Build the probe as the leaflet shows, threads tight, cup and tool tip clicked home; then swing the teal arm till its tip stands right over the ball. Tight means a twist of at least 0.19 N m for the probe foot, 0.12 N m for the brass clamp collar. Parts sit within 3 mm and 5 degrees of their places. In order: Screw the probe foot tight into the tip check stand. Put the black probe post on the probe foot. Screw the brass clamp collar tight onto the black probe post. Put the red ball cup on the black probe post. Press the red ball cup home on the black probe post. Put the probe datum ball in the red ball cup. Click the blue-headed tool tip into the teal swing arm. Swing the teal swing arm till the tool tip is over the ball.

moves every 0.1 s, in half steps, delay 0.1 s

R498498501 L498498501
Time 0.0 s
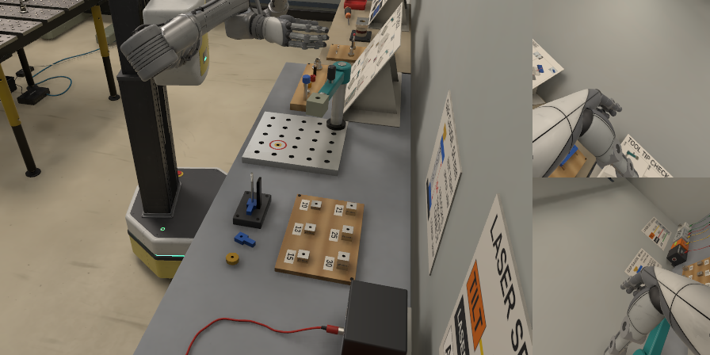C536 R535606564599503512512492401104t509490633i525612635m507613635r489613631e433604516 L565599714547518414412511454104t509510633i525388635m507387635r489387631e504675778

B498497499
B494489495
R495498499 B488479489
B482469484
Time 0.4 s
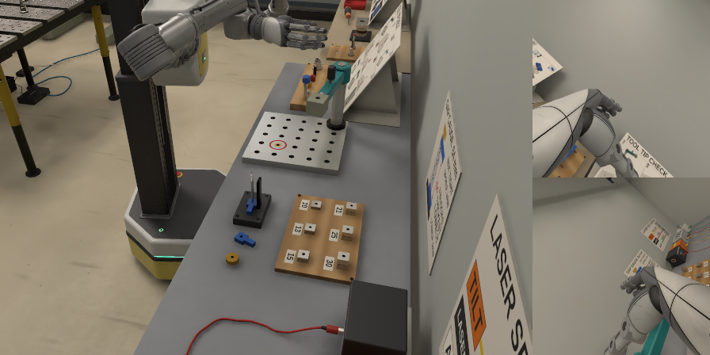C536 R533605561599503511511492401104t509490633i525612635m507613635r489613631e431604514 L565600711546518413411510455104t509510633i525388635m507387635r489387631e504675776

B477460480
L494496494 B472453476
B469448473
B468444472
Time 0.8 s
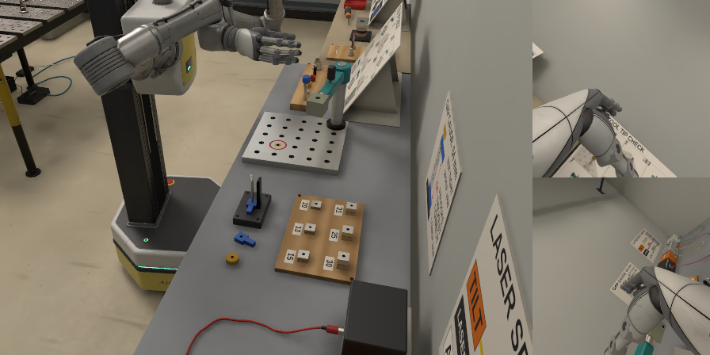C536 R514606535600503504505492400104t509490633i525612635m507613635r489613631e412605497 L556599682541518410409511461104t509510633i525388635m507387635r489387631e500675754

B467443472
B467445472
B469448473
B473453476
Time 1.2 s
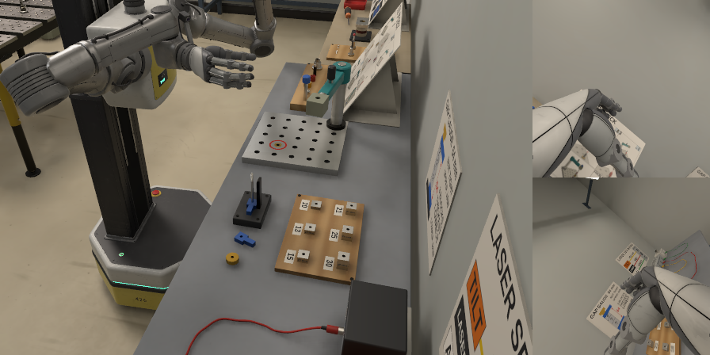C536 R488606503600503496496493400104t509490633i525612635m507613635r489613631e383604474 L542599646533518407406511469104t509510633i525388635m507387635r489387631e492675723

B477460480
B482469484
B488479489
B494489494
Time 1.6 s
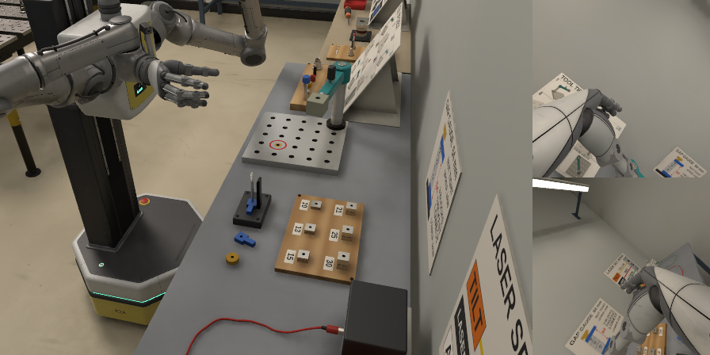C536 R469606483600503491491493401104t509490633i525612635m507613635r489613631e361604459 L531599623528518406404511474104t509510633i525388635m507387635r489387631e485675701

hold
hold
hold
hold
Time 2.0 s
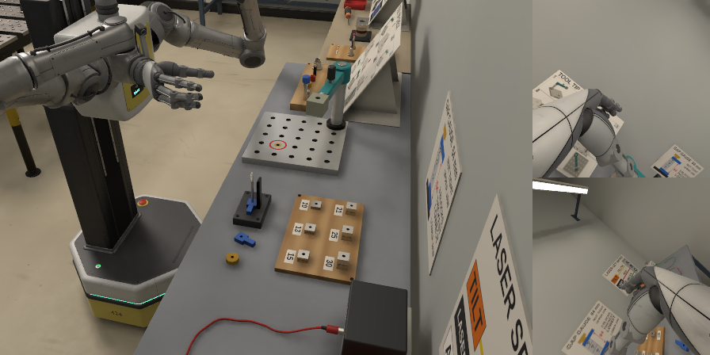C536 R468606482599503490490492401104t509490633i525612635m507613635r489613631e358604457 L531600622527518406404511474104t509510633i525388635m507387635r489387631e484675697

hold
E511500
E537501
E571502
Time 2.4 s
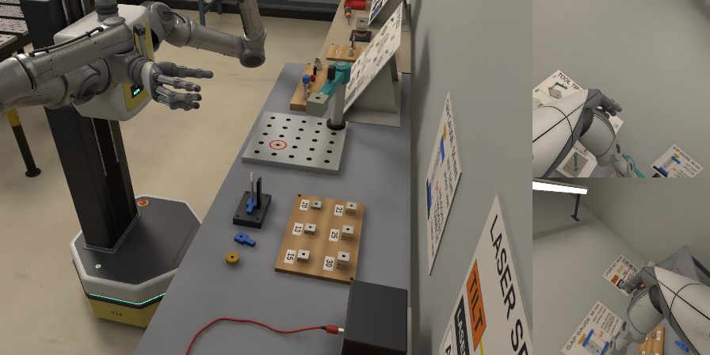C536 R468606481599503490490492401104t509490633i525612635m507613635r489613631e357604457 L530599621527518406404511474104t509510633i525388635m507387635r489387631e484675697

E603503
E623503
E626503
E612502
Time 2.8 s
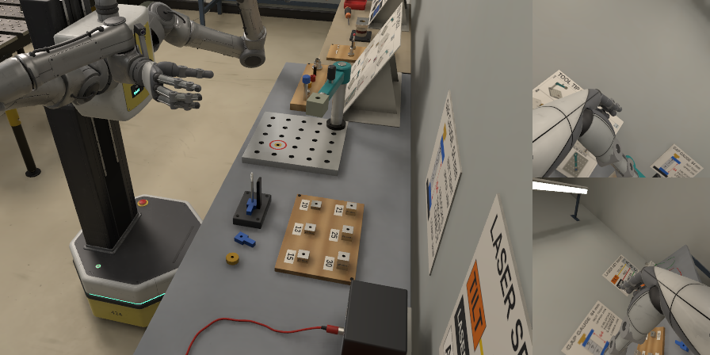C536 R468606482599503490490492401104t509490633i525612635m507613635r489613631e357604457 L530599621527518406404511474104t509510633i525388635m507387635r489387631e484675697

R499498502 E583502
hold
hold
hold
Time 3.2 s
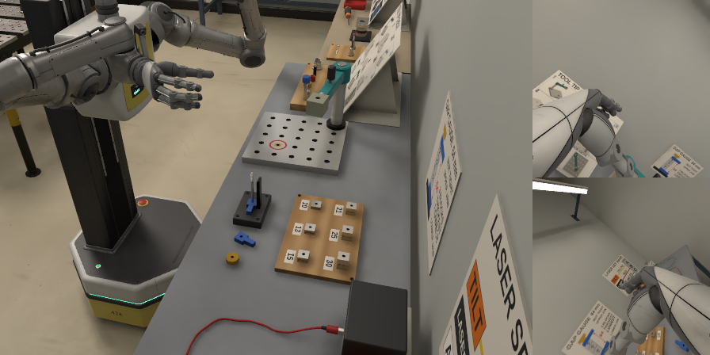C536 R468606482599503490490492401104t509490633i525612635m507613635r489613631e358604457 L530599622527518406404511474104t509510633i525388635m507387635r489387631e484675697

hold
hold
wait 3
Li498500500m499513500r500505501
Li495500500m498542489r499529498
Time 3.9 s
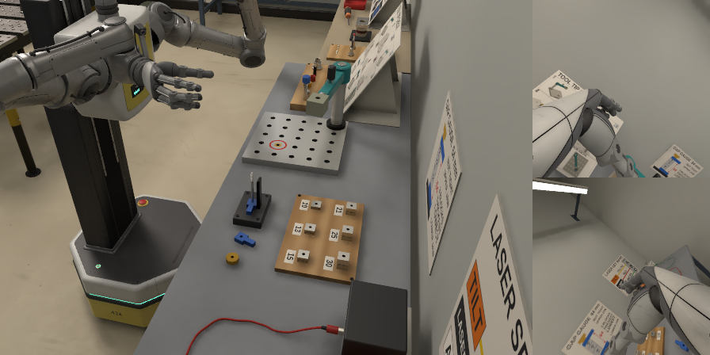C536 R468606482599503490490492401104t509490633i525612635m507613635r489613631e358604457 L530599622527518406404511474104t509510633i525388635m506388635r489387631e484675697

Li493500500m500559463r499563474
Li494500500m501546449r500560447
Lm502520460r506532450
Lm501504482r501505471
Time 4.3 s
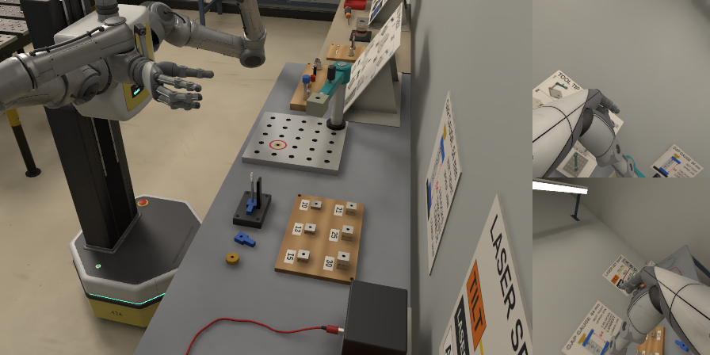C536 R468606482599503490490492401104t509490633i525612635m507613635r489613631e358604457 L530599622527518406404511474074t509510633i517388634m506452590r490456591e484675697

Lr500500490
Lm500500499r500500495
hold
Lr500500498
